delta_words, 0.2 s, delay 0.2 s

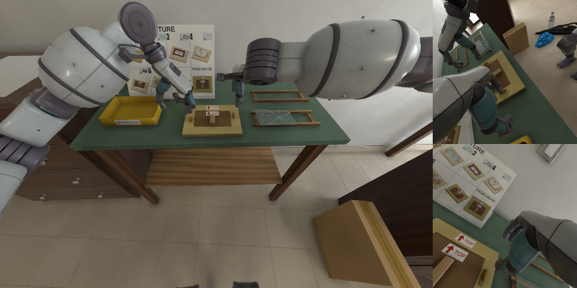R 85 329 534, 0 97 25, -2 -25 97, 62, tips 22 17 153, 30 99 155, 6 99 154. L -157 336 449, -30 95 0, -95 -30 -2, 39, tips 22 -17 145, 22 -99 146, 9 -54 93. Base. Camera 414, 0 77 64, 100 0 0

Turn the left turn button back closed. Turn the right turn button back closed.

R left 1 down 32 near 1 close 1t500500500i500500500m500500500 L right 2 down 32 tipaway 0 open 1t499500500i500500500m500500500
